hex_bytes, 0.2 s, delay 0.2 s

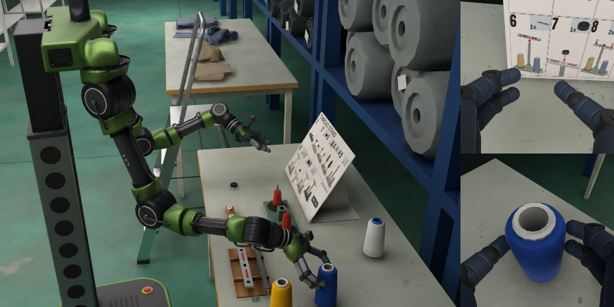R 252 963 1170, 69 56 -47, -56 0 -83, 56, tips 0 -36 146, 12 37 147, -12 37 147. L 131 913 1930, 82 58 5, 7 0 -100, 36, tips 0 27 146, 12 -26 146, -12 -26 147. Base. Camera 1802, -1 44 90, 100 2 0

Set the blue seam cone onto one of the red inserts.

800800800800800800B608007CE8018007DE8018008277F4800800800800800800B73800800800800800800800800800800800800
